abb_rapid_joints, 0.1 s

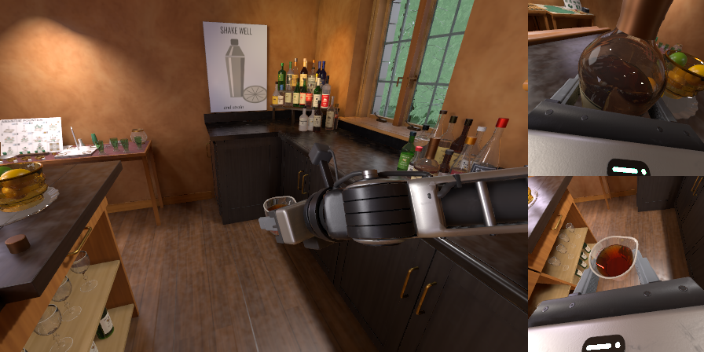R joints 109 39 -106 124 43 -52 -102, 494 -27 143, 73 42 -54, 50 -86 1, 54. L joints 99 79 -122 56 1 -21 -71, 507 795 107, 68 71 -21, 72 -69 -1, 92. Torso joints 480. Base. Head 0 24. Camera 133 1 388, 91 0 -41, 0 -100 0
T_ROB_R: MoveAbsJ [109.0,38.9,-105.9,124.0,42.8,-52.1,-102.0], vmax, fine, tool0;
T_ROB_R: g_MoveTo 53.7;
T_ROB_L: MoveAbsJ [99.4,78.7,-122.5,56.1,0.6,-21.0,-70.5], vmax, fine, tool0;
T_ROB_L: g_MoveTo 92.3;
Set_torso [480.1];
Set_base [0.0,0.0,0.0];
Set_head [0.1,24.0];

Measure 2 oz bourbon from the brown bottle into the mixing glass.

T_ROB_R: MoveAbsJ [109.0,39.3,-106.0,124.3,42.6,-52.0,-101.9], vmax, fine, tool0;
T_ROB_R: g_MoveTo 48.3;
T_ROB_L: MoveAbsJ [91.8,76.5,-119.8,52.5,-7.0,-20.7,-59.4], vmax, fine, tool0;
T_ROB_L: g_MoveTo 81.0;
Set_base [0.0,0.1,0.0];
